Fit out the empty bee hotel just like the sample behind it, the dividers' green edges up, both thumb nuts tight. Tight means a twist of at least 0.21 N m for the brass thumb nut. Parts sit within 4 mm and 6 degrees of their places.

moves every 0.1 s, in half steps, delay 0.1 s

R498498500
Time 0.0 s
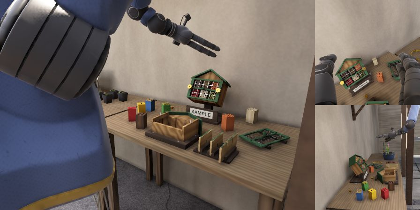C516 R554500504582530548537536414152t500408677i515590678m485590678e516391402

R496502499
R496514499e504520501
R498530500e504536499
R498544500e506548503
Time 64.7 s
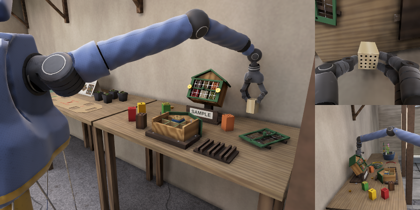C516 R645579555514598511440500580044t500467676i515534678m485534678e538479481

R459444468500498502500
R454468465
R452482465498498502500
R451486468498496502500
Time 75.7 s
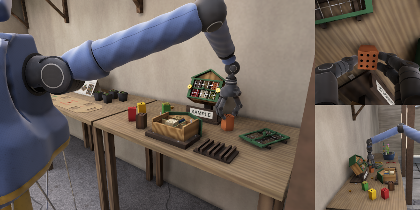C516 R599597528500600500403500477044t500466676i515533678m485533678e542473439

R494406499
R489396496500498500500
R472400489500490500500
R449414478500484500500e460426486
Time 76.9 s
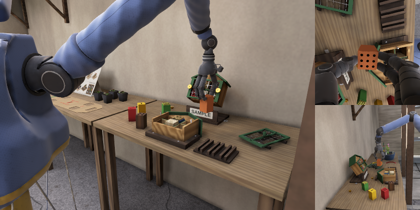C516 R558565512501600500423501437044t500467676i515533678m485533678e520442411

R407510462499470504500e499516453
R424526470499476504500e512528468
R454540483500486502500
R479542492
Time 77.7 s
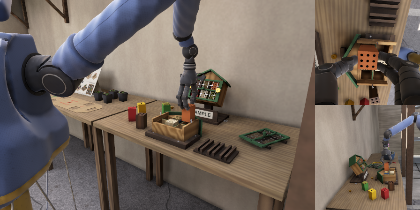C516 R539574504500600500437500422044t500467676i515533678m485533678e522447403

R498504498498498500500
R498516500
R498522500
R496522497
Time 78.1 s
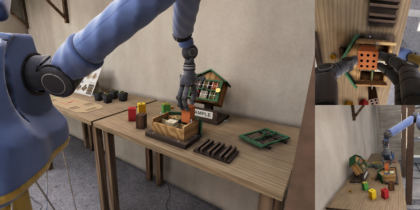C516 R539577504500600499438499421044t500467676i515533678m485533678e523449405

R496530497
R496542497
R498548498
R498548500
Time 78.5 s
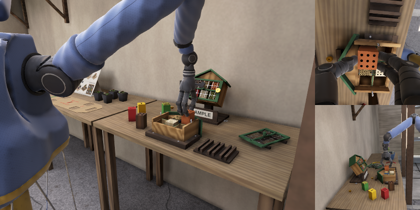C516 R539584504500600499438499421044t500467676i515533678m485533678e526452406

R498538498
R498524498500500500500
R496508497
hold
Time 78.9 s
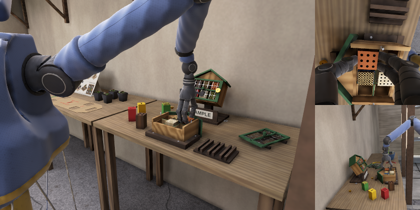C516 R539594504500600498438499421044t500467676i515533678m485533678e529457408

hold
hold
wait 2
R500496500
hold
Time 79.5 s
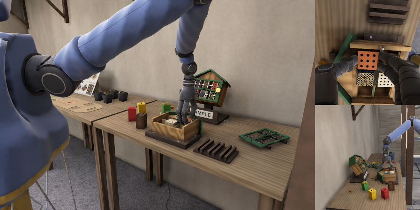C516 R539594504500600498438499421044t500467676i515533678m485533678e530457408

hold
hold
R498500498t500508499i500493499m500494499
R498502498t500500501i500499500m500499500
Rt500498500i500501500m500501500
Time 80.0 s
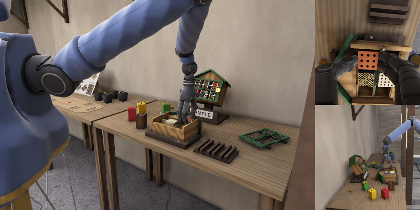C516 R539594504500600499438499421045t500467676i515534678m485534678e530457408

R498498500t500497500i500502500m500502500
R498476500t500496500i500503500m500503500
R493448503t500499500i500499500m500499500
R472430511500496500500t500495500i500504500m500504500
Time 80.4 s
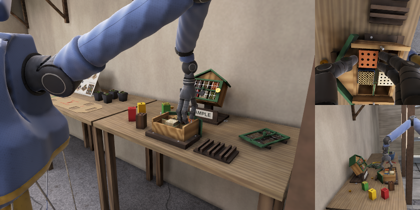C516 R539591504500600499438499421051t500463676i515537679m485537678e529456408

R447430523500492500500m500503500
R426456535500490500500
R413482543500488502500
R408498546500486502500
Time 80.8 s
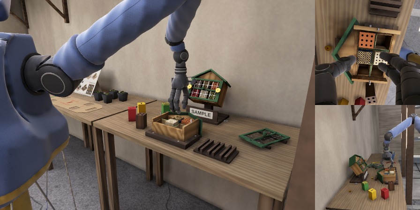C516 R527580511501600499443500418058t500459676i515540679m485539678e526451409

R406500546500486502500e518512554
R404500545502486502500e515508560
R404500545502486500500
R406500544502486500500
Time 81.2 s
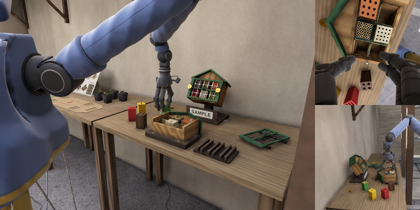C516 R507580521501600499452499412058t500459676i515540679m485539678e530452421

R408502544502486502500
R408502544502486502500
R408502544502486502500
R415510541502488502500e483480582
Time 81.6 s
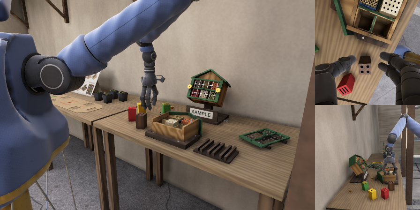C516 R485581532501600499463500407058t500459676i515540679m485539678e529448444

R424520537502490502500
R449530523502492502500
R478536508
R496526499
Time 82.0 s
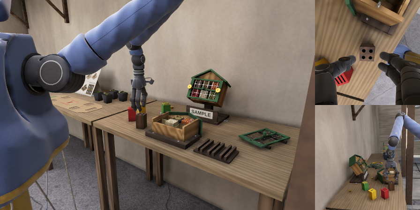C516 R474586537501600499468500405058t500459676i515540679m485539678e525445458

hold
R496498499
hold
hold
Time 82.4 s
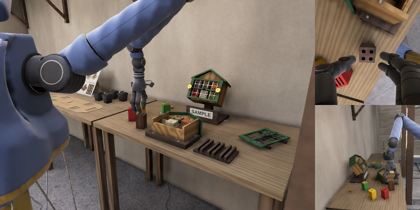C516 R474589537500600500468500405058t500459676i515540679m485539678e526447459

hold
R503514496
R507530497
R504534499
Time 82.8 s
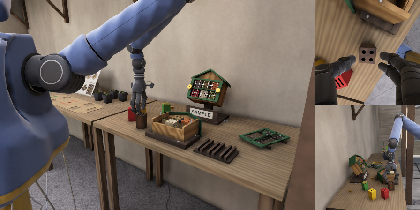C516 R475591537500600500468500405058t500459676i515540679m485539678e527448460

R500528498t500504501i500495500m500496500
R496516497i500494500m500495500
R496506497t500505500i500494500m500495500
Rt500506500i500494500m500495500
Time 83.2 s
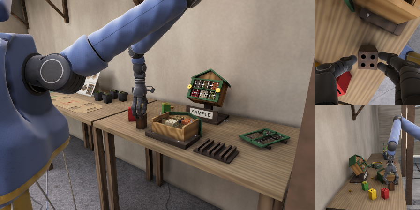C516 R475597537500600500468500405050t500463677i515535679m485535678e528452463

Rt500506500i500494500m500495500
Rt500501500i500499500m500499500
Rt500506498i500495498m500495499
Rt500513496i500490497m500491498
Rt500517494i500487496m500487496
R498492498t500516495m500488497
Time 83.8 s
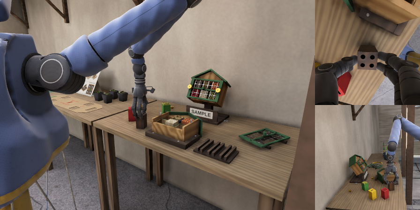C516 R475597537500600500468500405045t500466677i515533678m485533678e528452463

R498470498t500516496i500486497m500487497
R498442500
R496420499
R498410498
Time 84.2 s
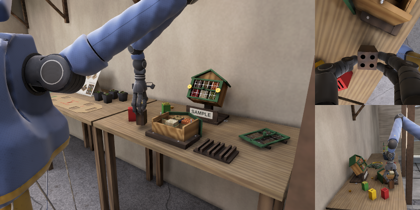C516 R476589537500600500468500405044t500466676i515533678m485533678e527449460

R511408494500504500500
R528414489500508500500
R553430479498514500500
R572448473498518500500
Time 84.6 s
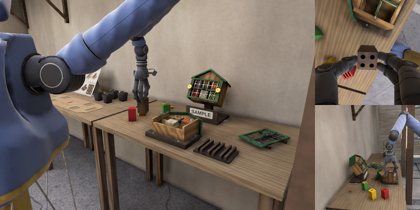C516 R480571536500600501464501407044t500466677i515532678m485533678e525443446

R585466467498522500500
R592480464498524500500
R594488463498524498500
R592496464498524498500
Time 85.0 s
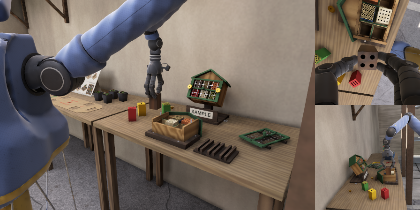C516 R499565529498600500449499414044t500466677i515532678m485533678e527447429

R579514470499520496500
R559530476499516496500
R533540486
R511538494e513520505
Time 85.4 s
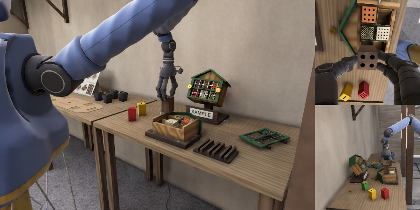C516 R515569523499600500438499422044t500466677i515532678m485533678e529453419

R500522498500502498500e507510505
hold
R496496497
hold
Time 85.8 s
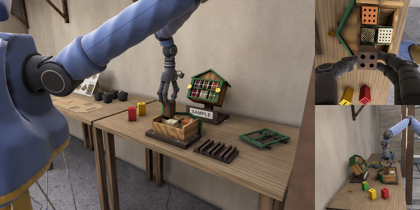C516 R516574523500600500437500422044t500466677i515532678m485533678e531455419

R498500498
R498508498
R498518498
R498522498
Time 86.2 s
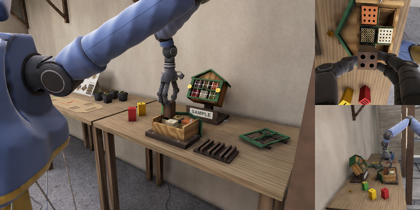C516 R516576523500600500437500422044t500466677i515532678m485533678e532456420

R498524498
R496532497
R496542497
R498548498500498498500
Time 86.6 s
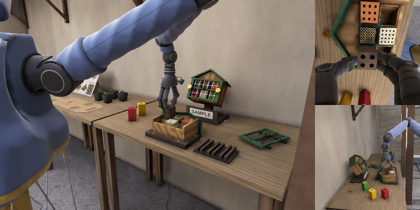C516 R516583522500600500437499422044t500466677i515532678m485533678e534459421

R498550500
R498540500500500500500
R498526500
R496510497
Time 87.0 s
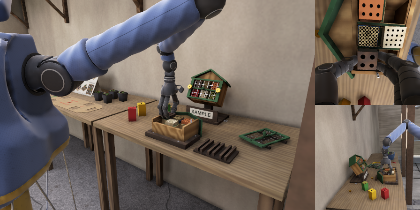C516 R516593523500600499438499422044t500466677i515532678m485533678e537465424

hold
hold
hold
R498500500t500512497i500490498m500491498
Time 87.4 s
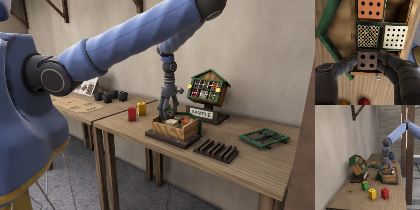C516 R516594522500600500438500422044t500466676i515532678m485533678e538467424

R498502500t500504499i500497499m500497499
Rt500499500i500501500m500501500
R498496500t500497500i500502500m500502500
R498472500t500496501i500502500m500502500
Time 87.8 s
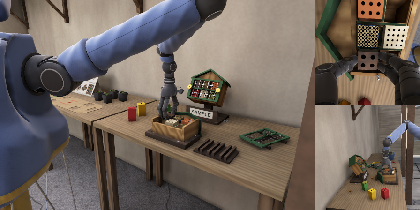C516 R516594522500600500438500422047t500466676i515535679m485535678e538467424

R491442502500498500500t500499500i500500499m500500499
R470428517505490495500t500495500i500505500m500504500
R449434533512482490500i500505500
R434462547515476486500e493482525
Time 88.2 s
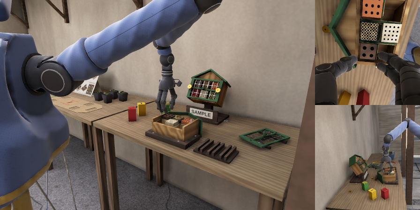C516 R512583525503600503442504419054t500461677i515537678m485537678e535461423

R425486555517472487500m500502500e502496543
R423500555515472486500e512512557
R427500552512472488500
R432498548508474491500
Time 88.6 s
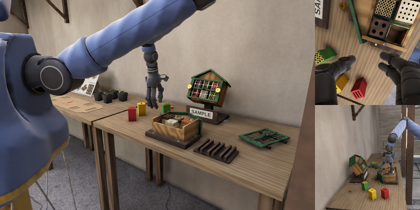C516 R497580537512598515460518410059t500459677i515540678m485540678e534458433

R434496547503476494500
R436498547501478496500
R436500551496476499500
R431500554491472502500
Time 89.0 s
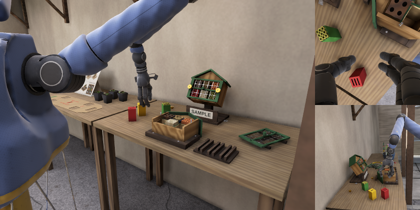C516 R481580549514598517480520404059t500459677i515540678m485540678e526447457

R426500557487472506500
R429500556484474507500e471492590
R433500555484474509500e476504585
R438508551484476511500e472504582
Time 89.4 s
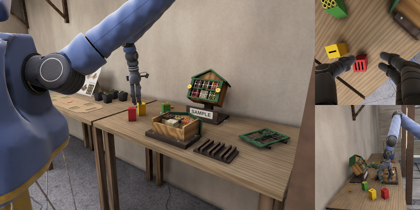C516 R468581560508599509497509400059t500459677i515540678m485540678e519442474

R440516550483476513500
R459530533490484510500e494530564
R481540515497492506500e525554539
R496528499e530548516
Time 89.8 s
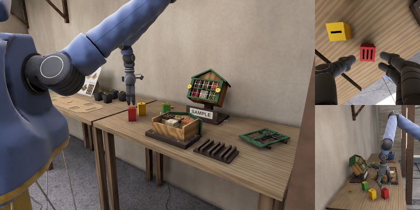C516 R457586569501600500511499401059t500459677i515540678m485540678e512443492

hold
R498496498
hold
R498500500
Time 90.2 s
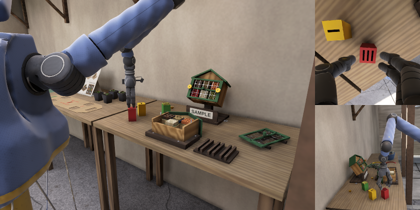C516 R457589569500600500512500401059t500459677i515540678m485540678e515448494

R500512498
R502526498
R501530496
R498526498t500503500i500496500m500497500
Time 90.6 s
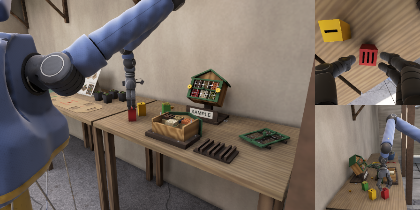C516 R458594569500600500512500401059t500459677i515540678m485540678e516450497

R498516498t500505500i500495500m500495500
R496506497t500505500i500495500m500495500
R496500497t500505500i500494500m500495500
Rt500505500i500494500m500495500
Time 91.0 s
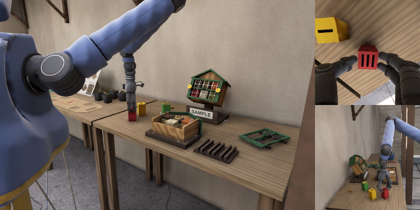C516 R458597569500600500512500401048t500464677i515535678m485535678e516451498

Rt500505500i500499500m500495500
Rt500503499i500497499m500498499
Rt500509498i500493498m500494498
Rt500514496i500488497m500489497
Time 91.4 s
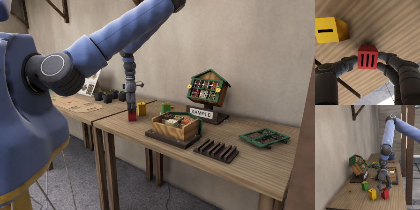C516 R458597569500600500512500401046t500465677i515534678m485534678e516451498

R498494500t500516495i500487497m500488497
R498470500t500516495i500486497m500487497
R498440498
R499416496500502500500e499472459
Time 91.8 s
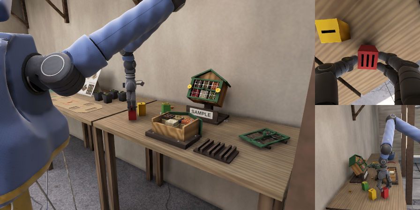C516 R458593569500600500512500401044t500466676i515533678m485533678e516450497

R501404492e501470451
R514404480498508500500e508474436
R529414463498514500500
R546438441500522500500
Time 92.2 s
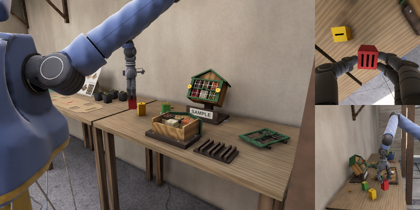C516 R460574566500600500508500400044t500466676i515533678m485533678e516443485

R561460424500530500500
R569478415498532500500
R569484415498532498500
R562488420498532498500e550558408
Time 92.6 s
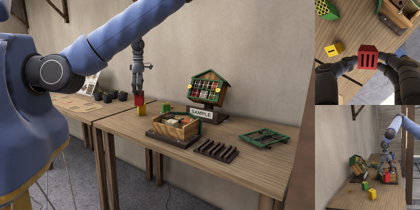C516 R474566550499600501486501401044t500466676i515533678m485533678e526447461

R559490425496530497500e546564415
R553494435496526497500e536560425
R542496447498520498500
R533496455498518498500
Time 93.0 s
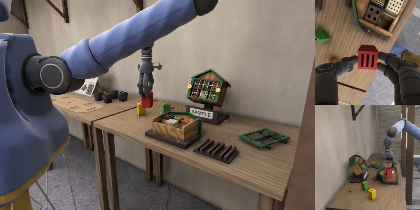C516 R486564535499600501466501406044t500466676i515533678m485533678e536461441

R530498457496516497500
R532498457496516497500e510528455
R535498456498516498500e500510443
R533496455498516498500e491492437
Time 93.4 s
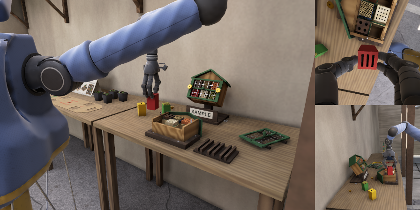C516 R494564526499600500455500411044t500466676i515533678m485533678e540470430

R533496455498518498500e481478437
R535504454498518498500e474468432
R542518447500520498500e463456426
R537530452500518500500e460450440
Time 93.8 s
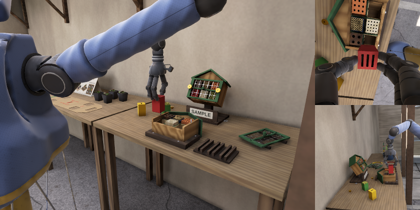C516 R502566516500600500443500418044t500466676i515533678m485533678e536465416

R520538471500510500500e470458474
R504534491e482472499
R498518500e493488503
hold
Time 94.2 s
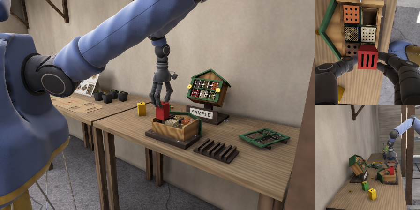C516 R506574511500600500438500422044t500466676i515533678m485533678e529456409

hold
hold
hold
R498496500
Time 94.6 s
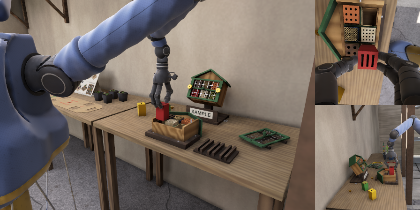C516 R506574511500600500438500422044t500466676i515533678m485533678e529456409

R498496500
R496496499
R496496499
hold
hold
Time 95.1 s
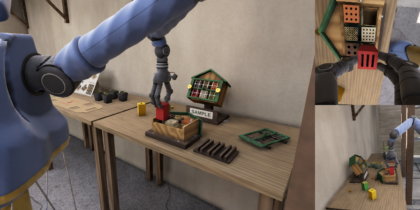C516 R506574511500600500438500422044t500466676i515533678m485533678e529456409

R498506498
R498516498
R498518500
R498518500500502498500
R498524498
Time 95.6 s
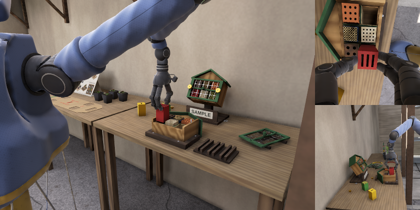C516 R506577511500600500438500422044t500466676i515533678m485533678e530457410

R498530498
R498538498
R498540500
R496532497
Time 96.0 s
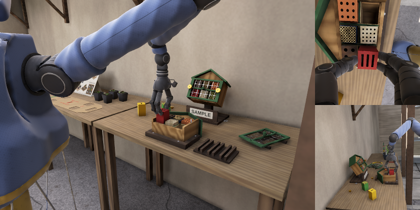C516 R507584511500600500437500422044t500466676i515533678m485533678e533461412

R496520497
R496508499
hold
hold
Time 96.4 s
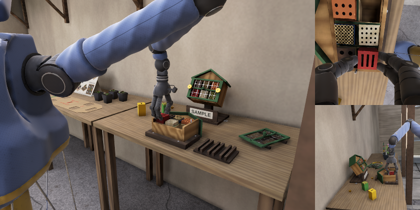C516 R506590511500600500437500422044t500466676i515533678m485533678e535465414

hold
R498498498t500508498i500493498m500494499
R498500498t500499500i500499500m500499500
R498500500t500499500i500502500m500501500
R498494500t500498500i500503500m500503500
